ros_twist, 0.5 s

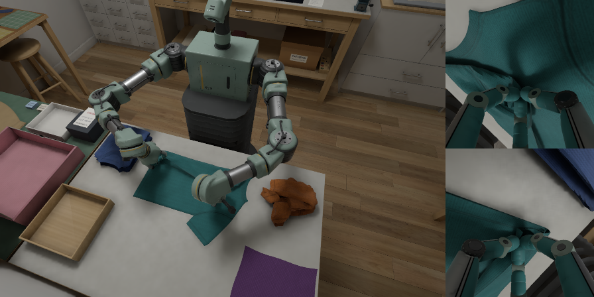R 438 -165 26, -40 0 -92, -92 1 40, 0, tips 0 -9 143, 7 4 143, -6 1 142. L 516 134 29, -40 0 -92, 92 -1 -40, 2, tips 0 10 144, 7 -4 143, -8 -3 143. Base. Camera 885 267 863, -56 -17 -81, -29 96 0

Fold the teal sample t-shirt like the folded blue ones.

right_twist: {linear: {x: 0.013, y: 0.000, z: 0.000}, angular: {x: 0.00, y: -0.07, z: 0.00}}
right_gripper: {position: 0.024}
right_thumb: {thumb_x: 0.000, thumb_y: -0.043, thumb_z: 0.018}
right_index: {index_x: 0.053, index_y: 0.031, index_z: 0.029}
right_middle: {middle_x: -0.050, middle_y: 0.031, middle_z: 0.029}
left_twist: {linear: {x: 0.011, y: 0.001, z: 0.000}, angular: {x: 0.00, y: -0.05, z: 0.00}}
left_gripper: {position: 0.028}
left_thumb: {thumb_x: 0.000, thumb_y: 0.046, thumb_z: 0.021}
left_index: {index_x: 0.056, index_y: -0.033, index_z: 0.033}
left_middle: {middle_x: -0.056, middle_y: -0.031, middle_z: 0.032}
cmd_vel: {linear: {x: 0.000, y: 0.000}, angular: {z: 0.000}}
